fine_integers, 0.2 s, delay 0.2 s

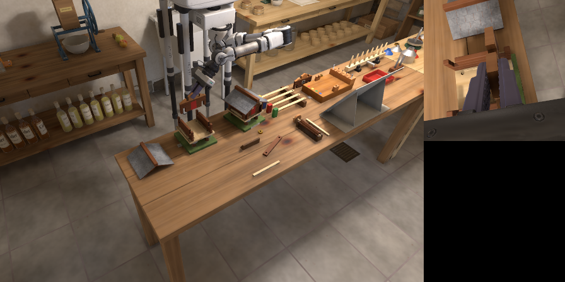R 484 -327 1070, 0 -71 -71, -100 -1 0, 11. Base. Camera 1518 -877 1873, -61 39 -69, 54 84 0
48431,-32689,107044,17658,-17564,7301,1132,0,0,0

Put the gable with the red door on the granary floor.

48909,-33426,104583,17658,-17544,7317,16,-4,-14,0
